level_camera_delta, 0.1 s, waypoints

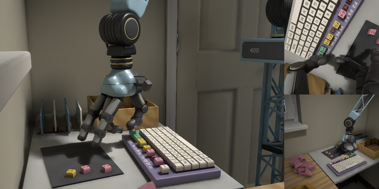R -50 249 791, 3 100 3, -73 4 -69, 17, tips 0 -22 158, 30 117 163, 0 19 160, -30 118 162. Base. Camera 306, 0 18 98, 100 0 0

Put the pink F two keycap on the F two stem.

R489500479499477501499t500500500i500507495m500500500r500505496 B500500500
